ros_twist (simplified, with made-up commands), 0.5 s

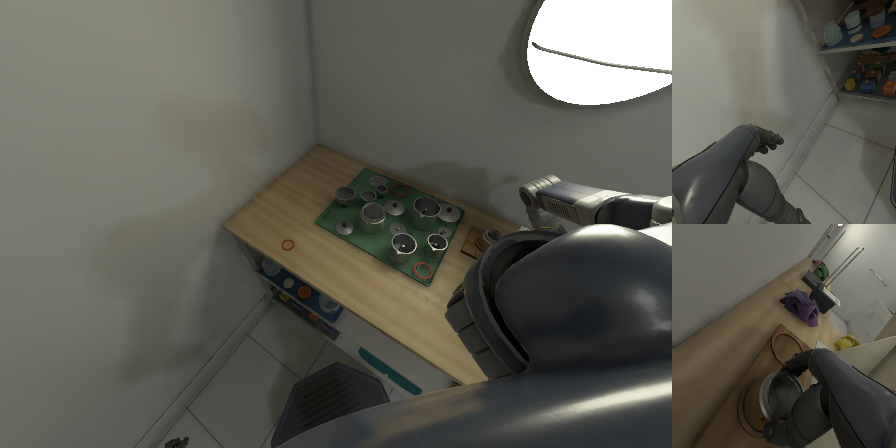R 178 -720 869, 0 0 -100, -85 -53 0, 63, tips 15 9 125, 24 87 126, 6 87 126, -10 43 56, -22 41 51. L 139 362 634, 0 0 -100, -100 -10 0, 96, tips 15 12 123, 21 -106 124, 4 -106 125, -13 -107 122, -28 -104 102. Base. Camera 98 -33 1489, 55 -25 -80, -41 -91 0

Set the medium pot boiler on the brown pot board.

right_twist: {linear: {x: 0.001, y: 0.001, z: -0.011}, angular: {x: 0.00, y: 0.00, z: 0.00}}
right_gripper: {position: 0.064}
right_thumb: {thumb_x: -0.004, thumb_y: -0.064, thumb_z: 0.010}
right_index: {index_x: 0.003, index_y: 0.034, index_z: 0.002}
right_middle: {middle_x: 0.000, middle_y: 0.034, middle_z: 0.005}
right_ring: {ring_x: 0.000, ring_y: 0.000, ring_z: 0.000}
right_little: {little_x: 0.000, little_y: 0.000, little_z: 0.000}
left_twist: {linear: {x: 0.000, y: 0.000, z: 0.000}, angular: {x: 0.00, y: 0.00, z: 0.00}}
left_gripper: {position: 0.096}
left_thumb: {thumb_x: 0.000, thumb_y: 0.000, thumb_z: 0.000}
left_index: {index_x: 0.000, index_y: 0.000, index_z: 0.000}
left_middle: {middle_x: 0.000, middle_y: 0.000, middle_z: 0.000}
left_ring: {ring_x: 0.000, ring_y: 0.000, ring_z: 0.000}
left_little: {little_x: 0.000, little_y: 0.000, little_z: 0.000}
cmd_vel: {linear: {x: 0.000, y: 0.000}, angular: {z: 0.000}}
